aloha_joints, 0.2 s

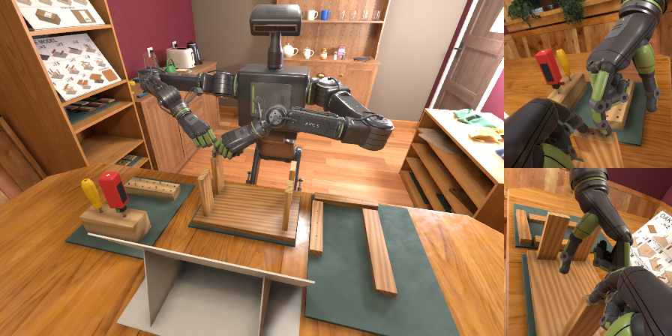R joints 115 81 -112 131 117 -45 -9, 333 -171 969, -12 29 -95, 59 79 17, 46, tips 13 6 122, 15 89 122, 7 44 74, -10 40 66, -21 39 60. L joints 84 29 -81 116 75 -46 46, 366 -97 969, -22 -39 -90, -61 77 -18, 48, tips 15 -5 124, 16 -93 125, 6 -44 74, -10 -41 66, -21 -39 59. Torso joints 350. Base. Camera 1055 164 1397, -81 -20 -56, -24 97 0
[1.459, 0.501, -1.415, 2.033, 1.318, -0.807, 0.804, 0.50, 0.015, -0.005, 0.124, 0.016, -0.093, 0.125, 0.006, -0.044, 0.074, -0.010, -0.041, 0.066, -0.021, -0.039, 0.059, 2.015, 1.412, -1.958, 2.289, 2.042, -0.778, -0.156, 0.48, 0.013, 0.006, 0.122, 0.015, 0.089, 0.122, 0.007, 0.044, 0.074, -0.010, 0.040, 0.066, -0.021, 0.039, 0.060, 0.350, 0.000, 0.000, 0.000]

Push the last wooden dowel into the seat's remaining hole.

[1.452, 0.463, -1.454, 1.990, 1.361, -0.849, 0.781, 0.34, 0.015, -0.005, 0.124, 0.014, -0.080, 0.126, 0.006, -0.044, 0.074, -0.010, -0.041, 0.066, -0.022, -0.039, 0.059, 1.995, 1.375, -1.982, 2.277, 2.021, -0.797, -0.139, 0.47, 0.014, 0.006, 0.122, 0.016, 0.087, 0.124, 0.006, 0.044, 0.073, -0.010, 0.040, 0.065, -0.021, 0.039, 0.059, 0.348, 0.000, 0.000, 0.000]
